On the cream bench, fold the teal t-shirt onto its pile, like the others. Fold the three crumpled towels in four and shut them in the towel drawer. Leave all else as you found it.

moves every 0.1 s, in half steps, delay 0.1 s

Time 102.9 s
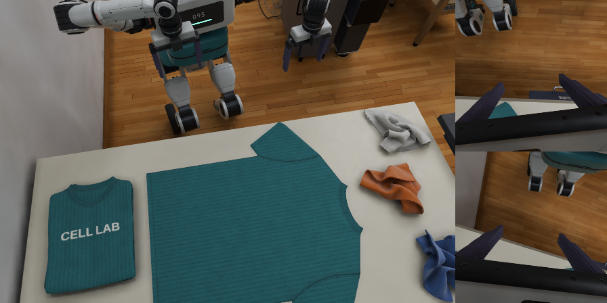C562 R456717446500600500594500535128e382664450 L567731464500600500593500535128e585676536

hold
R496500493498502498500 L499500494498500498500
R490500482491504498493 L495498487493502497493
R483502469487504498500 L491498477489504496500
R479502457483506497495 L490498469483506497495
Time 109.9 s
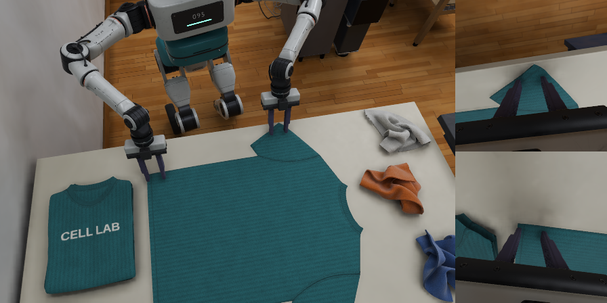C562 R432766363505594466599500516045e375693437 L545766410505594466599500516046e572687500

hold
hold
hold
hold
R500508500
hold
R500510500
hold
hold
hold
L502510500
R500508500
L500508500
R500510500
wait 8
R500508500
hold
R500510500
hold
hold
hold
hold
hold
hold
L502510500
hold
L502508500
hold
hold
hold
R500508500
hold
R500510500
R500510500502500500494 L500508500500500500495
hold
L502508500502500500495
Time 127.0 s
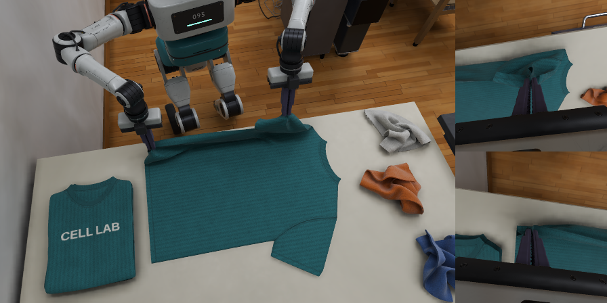C562 R430748384501600491599500516003e374685440 L547727403504597476599500516005e554677490

R503500485502500502500 L510498459
R502500487 L506498470500500498500
R501500494502500500500 L503500483
hold
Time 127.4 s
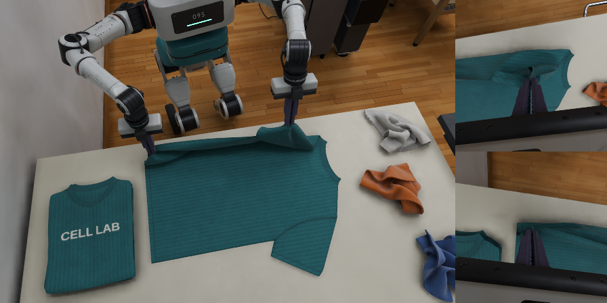C562 R430748381501600493599501516003e377686439 L549727395504597476599500516005e544681483

L502498500500498500500
hold
hold
hold
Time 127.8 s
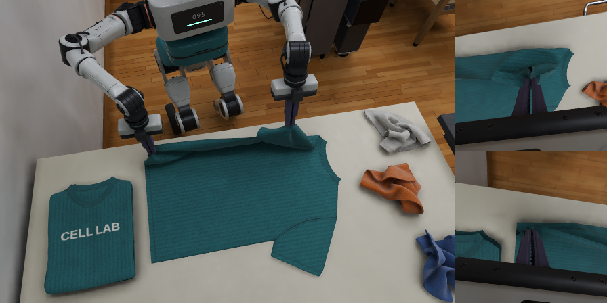C562 R430748381501600494599500516003e377686439 L549727394505597476599500517005e544681483

hold
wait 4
L503500504
R502500502 L503500505 B501500497
R505500503500498500500 L504500509 B503500494
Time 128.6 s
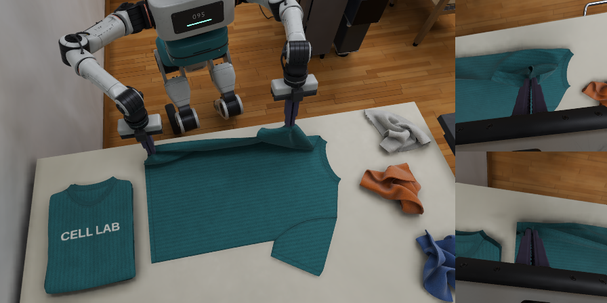C562 R430748381501600494599500516003e377686439 L549727395504597476599500516005e545681483

R505500505 L502500512 B504500492
R508500509500498500500 L507500515500498500500 B505500490
R512500510500496500500 L513500522500496500500 B506500487
R516500509 L515500525500496500500 B507500485
